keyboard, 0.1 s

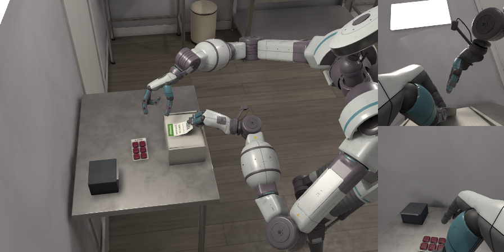R -133 1115 1204, -9 81 -58, -99 -15 -4, 43, tips 21 14 153, 21 102 155, 9 55 93. L 16 1160 1180, -77 55 32, 63 73 25, 0, tips 21 -48 152, 25 -65 154, 9 -56 79. Base. Camera 1296, 0 71 71, 100 0 0

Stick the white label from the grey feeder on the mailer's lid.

R> x1 L> f1 s1
